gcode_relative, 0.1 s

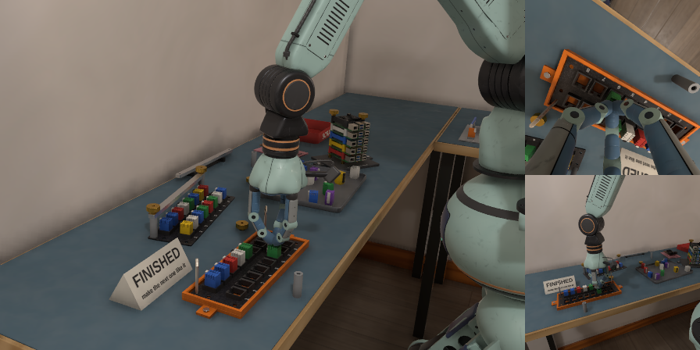R 303 331 52, 0 0 -100, -2 100 0, 0, tips 0 -6 147, 5 3 146, -5 2 146. Base. Camera -42 1105 465, 41 -85 -34, -89 -45 5

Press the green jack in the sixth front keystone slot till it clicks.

G91 G1 X5.1 Y-14.8 Z13.5 A0.2 B0.5 C-1.0 S10.8
M100 (thumb) 0.0 -13.5 2.7
M100 (index) 14.1 8.3 5.3
M100 (middle) -14.1 8.3 5.2
